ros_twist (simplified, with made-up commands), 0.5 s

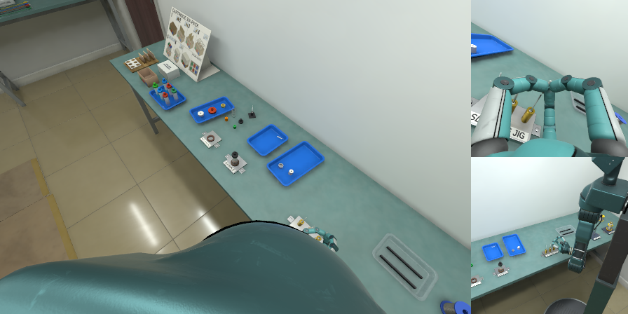R 344 -210 119, 92 -40 1, -40 -92 0, 3, tips 0 -11 136, 8 5 137, -8 5 137. Base. Camera 96 24 817, 52 19 -84, 34 -94 0

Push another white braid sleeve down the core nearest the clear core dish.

twist: {linear: {x: 0.000, y: -0.001, z: -0.015}, angular: {x: 0.00, y: 0.00, z: 0.00}}
gripper: {position: 0.000}
thumb: {thumb_x: 0.000, thumb_y: 0.000, thumb_z: 0.000}
index: {index_x: 0.000, index_y: 0.000, index_z: 0.000}
middle: {middle_x: 0.000, middle_y: 0.000, middle_z: 0.000}
cmd_vel: {linear: {x: 0.000, y: 0.000}, angular: {z: 0.000}}
